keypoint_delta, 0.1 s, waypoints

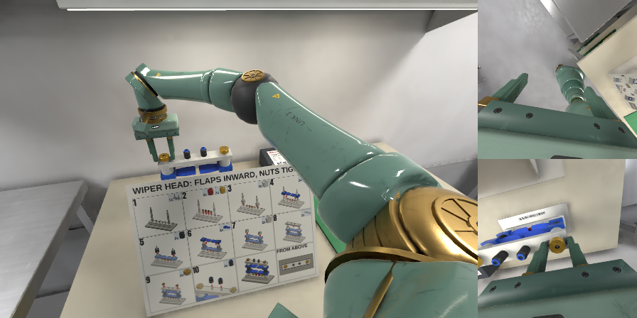R -221 359 519, 0 100 -1, -97 0 -23, 38. L -484 166 -67, 0 100 0, 66 0 75, 110. Base. Head -49 35. Camera 568, 0 58 81, 100 0 0

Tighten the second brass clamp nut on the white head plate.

R500499500501501500501501499 L501500500 B500500500 E501500
